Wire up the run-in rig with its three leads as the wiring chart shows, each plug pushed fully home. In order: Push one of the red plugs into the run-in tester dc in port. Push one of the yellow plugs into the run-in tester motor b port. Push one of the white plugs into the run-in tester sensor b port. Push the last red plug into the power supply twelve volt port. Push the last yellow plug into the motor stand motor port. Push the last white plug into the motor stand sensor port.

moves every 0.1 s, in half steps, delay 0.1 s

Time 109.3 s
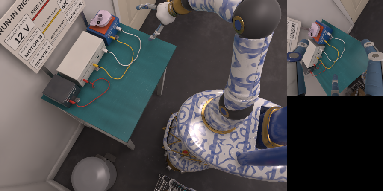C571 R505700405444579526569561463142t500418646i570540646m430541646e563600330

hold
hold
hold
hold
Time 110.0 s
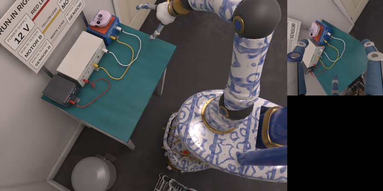C571 R505700405444579526570561463142t500418646i571541646m429541646e563600330

done
